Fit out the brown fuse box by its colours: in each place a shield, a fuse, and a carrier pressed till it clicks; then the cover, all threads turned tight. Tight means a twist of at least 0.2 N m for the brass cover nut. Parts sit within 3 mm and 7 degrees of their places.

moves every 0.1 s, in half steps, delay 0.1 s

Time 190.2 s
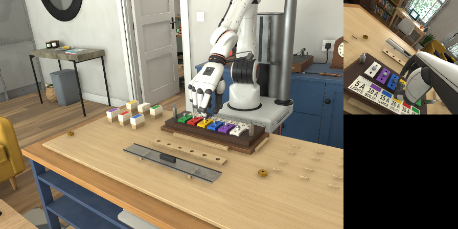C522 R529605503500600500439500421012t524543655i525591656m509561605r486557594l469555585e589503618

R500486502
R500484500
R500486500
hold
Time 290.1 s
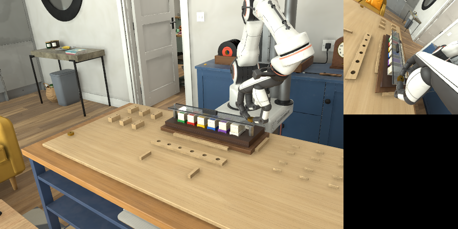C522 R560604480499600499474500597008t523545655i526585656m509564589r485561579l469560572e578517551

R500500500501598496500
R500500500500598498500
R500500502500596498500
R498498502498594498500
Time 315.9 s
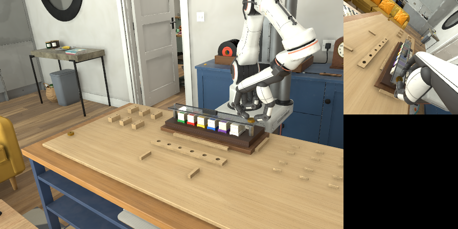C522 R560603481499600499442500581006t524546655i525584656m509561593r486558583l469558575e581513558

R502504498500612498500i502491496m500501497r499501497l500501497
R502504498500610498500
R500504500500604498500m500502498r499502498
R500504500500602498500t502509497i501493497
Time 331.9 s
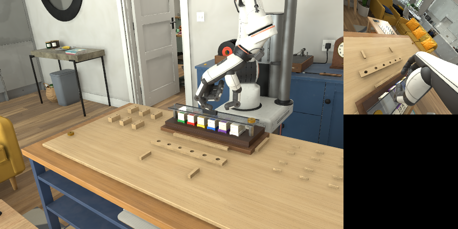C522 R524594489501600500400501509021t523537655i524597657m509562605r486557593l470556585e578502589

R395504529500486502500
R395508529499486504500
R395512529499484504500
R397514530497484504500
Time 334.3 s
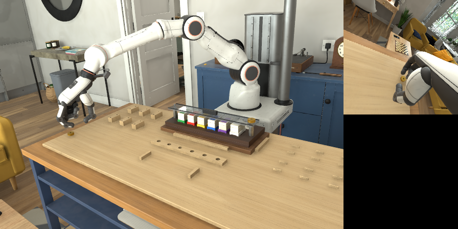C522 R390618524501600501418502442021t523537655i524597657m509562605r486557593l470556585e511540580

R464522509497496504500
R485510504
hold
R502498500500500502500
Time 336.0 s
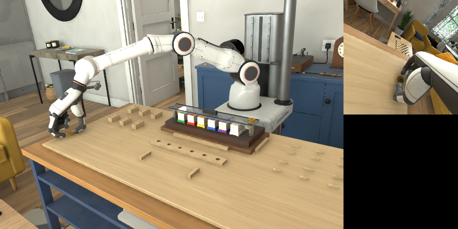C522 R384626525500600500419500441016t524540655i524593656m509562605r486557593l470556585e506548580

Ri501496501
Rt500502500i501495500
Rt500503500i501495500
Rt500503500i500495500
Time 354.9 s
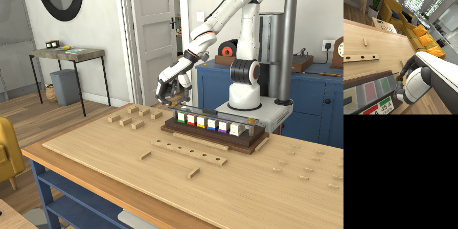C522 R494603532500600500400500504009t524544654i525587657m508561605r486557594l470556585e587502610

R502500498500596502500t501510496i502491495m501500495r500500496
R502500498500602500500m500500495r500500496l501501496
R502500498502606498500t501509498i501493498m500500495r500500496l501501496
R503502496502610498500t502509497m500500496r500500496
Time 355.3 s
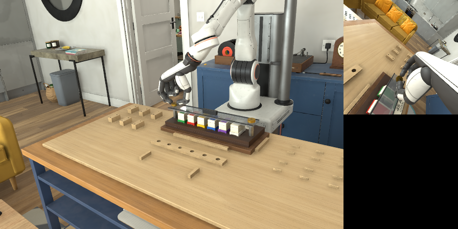C522 R495603532500600499428501569006t524545654i526585655m509562599r486557589l470556580e574502592

R501502496502612498500t502511496i501492497m500500496r500501496l500501497
R500502498500612498500i501491496m500500496r500501496l500501497
R498504498500610498500t502511496m500500496r499501496l500501497
R498504498500608498500m500501496r499501497l500501497
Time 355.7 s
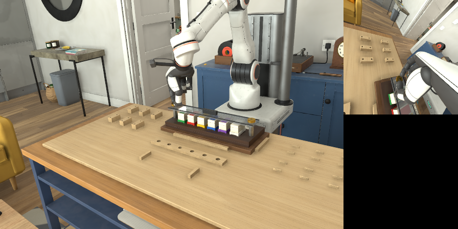C522 R496603531499600500502500600006t524546654i525584656m509562593r486557583l470558575e559509575

R498504498500610498500
R498504500498610498500m500502498r500502498l500501498
R498504500498610498500
R496504501498608498500t501506498i501495498r500501500l500501500
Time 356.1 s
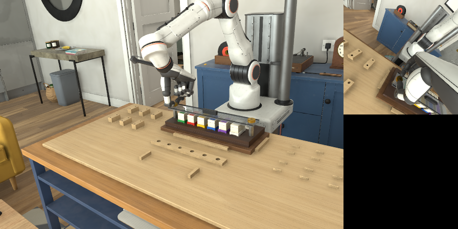C522 R496603530499600501576500566007t524546654i525584656m509564590r486559580l469559572e547514572

R497502504498604500500t500501500i500499500m500499501r500499501l500499501
R497502504496576499500t500499500i500501500
R501502504496500499500t501498500i500502500
R503500505496432499500t501498500i499503500
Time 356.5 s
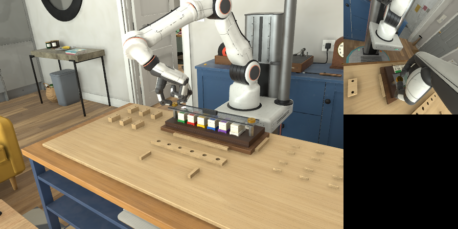C522 R495603530500600501599500510008t523545654i525586656m509563590r486558581l469558573e545513577

R504498503498400500500t501497500i500503500
R502496502500390500500t500497500
R504498503502390500500i500501500
R503498505504390501500t500500501i499502500m500499506r500499503l501500502
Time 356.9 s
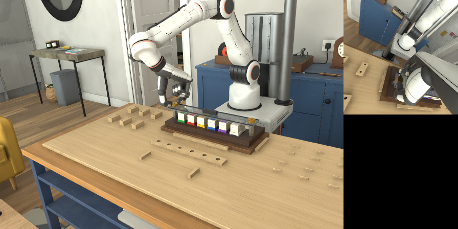C522 R495603530500600498566501575013t524541654i525589656m509563590r486558581l469558573e550512572

R501496506504388503500t500501500m500499508r500499508l502496504
R499496506502388502500m500500509l501498507
R499496504502390502500m500500508
R499496504502392502500m500500506r500500503l500499504
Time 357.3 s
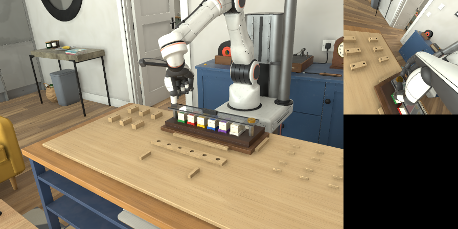C522 R495603531501600499478501598013t524542654i525591656m509562601r486557589l470556580e564506580

R497496504502392502500r500500503l500500502
R497498504500392502500m499500502r500500503l500500503
R497498504500392500500r500500503l501500502
R500498502498396502500t500502500i500498500l501500502
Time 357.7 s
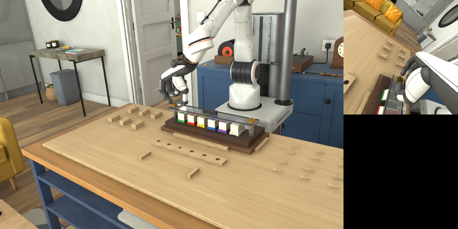C522 R495603531501600500420501560013t524542654i525591656m509561605r486557592l469555583e578501599

R500500502498404502500t500505500i500496500
R500500502498416502500i500495500
R498498500498436502500t500499500i500495500
R498498502498494502500t500499500i500499500
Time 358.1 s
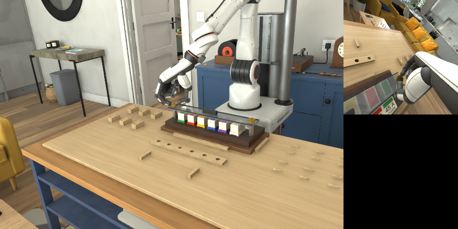C522 R494603531501600501400501495008t524545655i525588657m508561605r486557594l470555584e589502612

R500498502498548502500t501503499i501496498m500501498r499500498l500500498
R502500500498576502500t501508497i501492496m501500495r500500496l500500496
R502500498500592502500t501509496i501491495r500500496l501501496
R502500498502602502500i501493497m500500495r500500496l501501496
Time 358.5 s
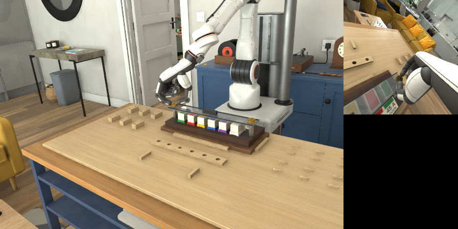C522 R495603532500600499405501530006t523545654i525585655m509561601r486557591l470556581e582501604

R501500496502608500500t502511496i501492497m500500496r500500496l501501496
R501500496500610498500t503511496m500500496r500501496
R501502496500610498500m500500496r500501496l500501497
R498502498502608498500m500500496r500501496l500501497
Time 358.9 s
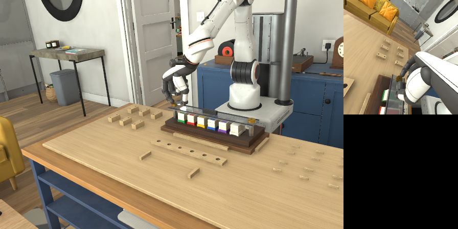C522 R496603531499600499457501590006t522546654i525584656m509561596r486557586l470557577e567504583

R498502498501608496500m500500496r499501496l500501497
R496502497500610498500
R496502499500612498500i501493497m500501497r499502498l500501498
R496502499498610498500
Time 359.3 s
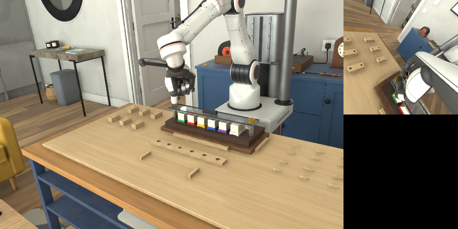C522 R496603530499600501536500593006t522546654i525584656m509562591r486558581l469558574e553511572

R496502501498610498500m500502498r500502498l500501499
R496502501498610498500t503508497i501495498m500501500r500501499
R495502503498604500500t501502499i500499499m500500501r500499500
R497502506496592499500t500499500i500501500m500499501r500499501l500499501
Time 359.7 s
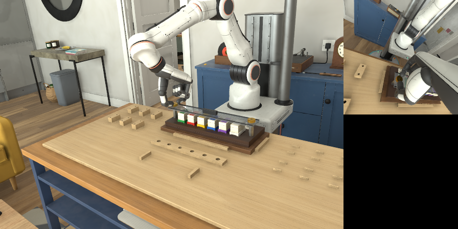C522 R495603529500600502596500528007t522545654i525585656m509563589r486560580l469559572e544514575

R499500506496526499500t500498500i500501500
R501498506496448499500t501498500i500502500
R504498503498406500500t501498500i500502500
R504498503500394500500t500497500i499503500
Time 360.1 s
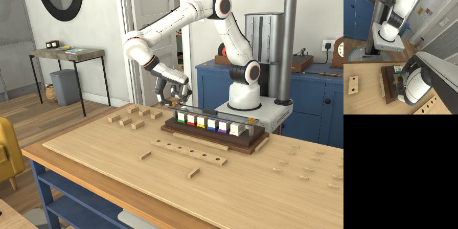C522 R495603530500600500593500537010t522543654i525587656m509563590r486559581l468558573e546514574

R504498503502390500500t500499500i499503500m500499504r500499503l501500502
R503496505502388500500t501500500m500499508r500499506l502497504
R501496506502390500500t502501501i500502501m500499510r500499505l502497505
R499498506502392502500m500500509l501497505
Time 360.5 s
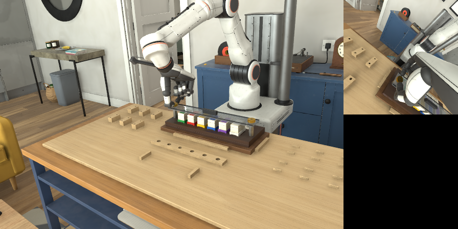C522 R495603530500600499536501593013t523542654i525590656m509561596r486558585l470556577e556510574

R499498504502390502500m499501507r500500503l500500502
R499496504502390502500r500500503l500500503
R497496504502390502500r500500503
R497496504500390502500m500500501r500500503l501500503
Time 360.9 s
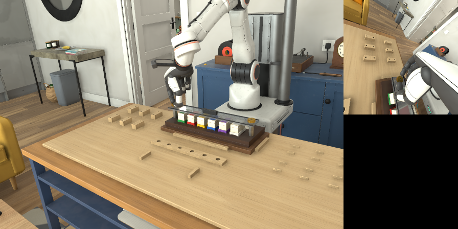C522 R495603531501600500446500584013t524542655i525591657m508562605r486558590l470555581e570503587

R497498504500392502500r500500503l501500503
R499498504500394502500t500501500r500500503
R500498502498402502500i500495500
R498498502498414502500
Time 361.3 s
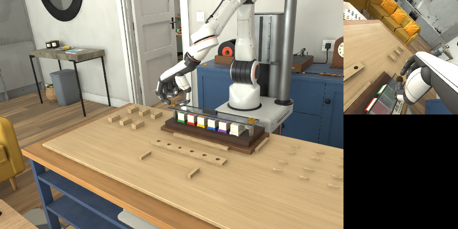C522 R494603532501600501405501530013t524542655i525591657m509562605r486557593l470555584e584502607

R498500502498422502500i500495500
R500500500498448502500i500495500
Rt500500499i500498499
R500498500t501505498i501495497m500500498r500500498l500501498
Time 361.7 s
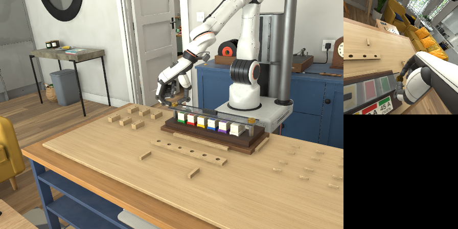C522 R494603531500600501401501483010t524543655i525587658m509562605r486557593l470555584e591503613

Rt501508496i502491495m500500495r500500496l501500496
Rt501510496i502490495r500500496l501501496
R502498500498526500500m500500495r500500496l501501496
R502498500500556500500t501509497i502490495m500500496r500500496l501501496
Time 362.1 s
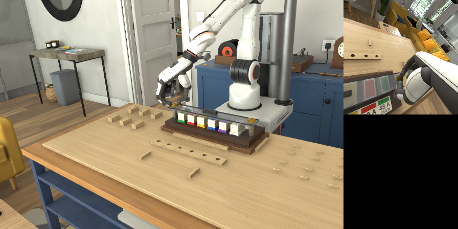C522 R494603532500600500401500486007t524546653i525586656m509562600r486557589l470556580e590502613

R502500500500574502500m500500496r500501496
R502500500500586502500t502509497i502490496m500500496r500501496l500501497
R502500500502598500500i501490496m500500496r499501496l500501497
R502500498502606498500m500500496r499501496l500501497
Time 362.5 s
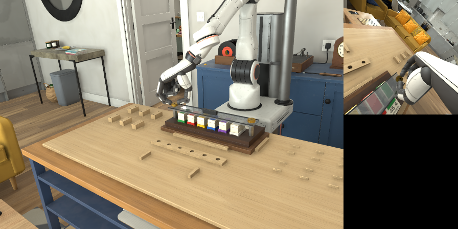C522 R495603532499600499414500552006t524545654i526584656m509562594r486558584l470557575e579501600

R502502498502610498500t502510496m500501496r499501497l500501497
R501502496502610498500
R501502496502608498500m500502498r500502498l499501499
R500502498500610498500
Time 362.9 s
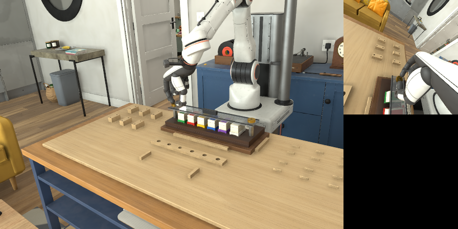C522 R495603531499600500469500595007t523545654i525584656m509563590r486559581l469558573e565506580

R498502498500610498500
R498502498498612498500
R498502498498612498500
R498502500498610498500
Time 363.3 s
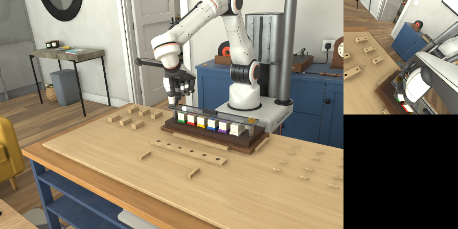C522 R496603530499600500550501587007t523545654i525584656m509564589r486561580l468559572e551512572

R498502500498610498500t503509496i501493497
R498502502498606498500t501504499i500497499
R498502502498602498500t500499500i500501500
R499500504498548500500
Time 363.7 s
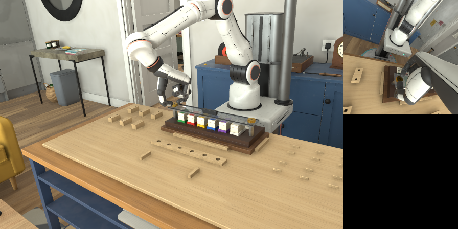C522 R495603529500600502599500515008t523545654i525584656m509564589r486561580l468559572e544513576

R501500504496468499500t501498500i500502500
R504498503496414499500t501498500i500502500
R502498502500396500500t500496500i500504500
R502498502502390500500i499503500
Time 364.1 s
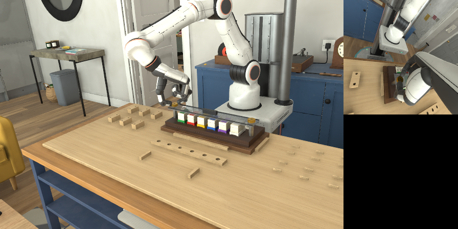C522 R495603530500600499587501550012t524542654i525587656m509564589r486561580l468559572e547513573

R503498505502392500500t499499500i499503500m500499502r500499502l500499502
R503496505502390500500t500501500m500499508r500496504
R501496506502390502500t501502500m500497511r500498508l501498507
R499496506502390502500m500499510r500499506l501499504
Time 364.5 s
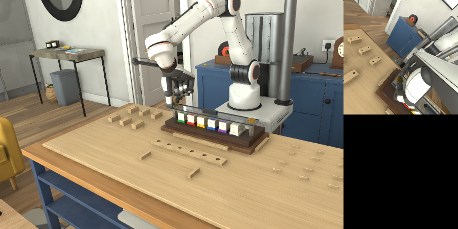C522 R495603531501600499522501598014t523541654i525590656m509563595r486558583l468558574e558509575

R499496504502390502500m500500507r500500504l502498507
R497496504502392502500m500500503r500500503l501499505
R497498504502390502500m500500503r500500503l501498504
R497498504500392502500r500500503l500500502
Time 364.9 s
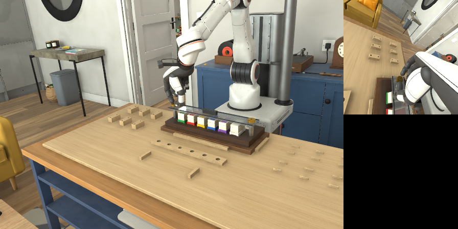C522 R495603531501600501435500576013t524542654i525591656m509561604r486557590l469555583e573502590

R497498504498394502500r500500503l501500502
R498498502498400502500t500504500i500496500r500500503
R500500502498410502500t500505500
R500500502498420502500t500499500i500495500
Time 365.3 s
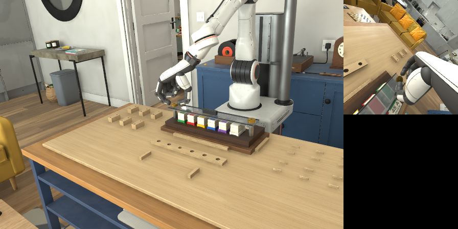C522 R494603531501600501402501518010t524544654i525589656m509561605r486557593l470555585e586502609

Ri500495500
R500498502498518502500t500500499i500498499
R500500500498562502500t501506498i501496497m500501497r500500497l500501497
R502500500498584502500t501510497i501492495m500500495r500500496l501500496
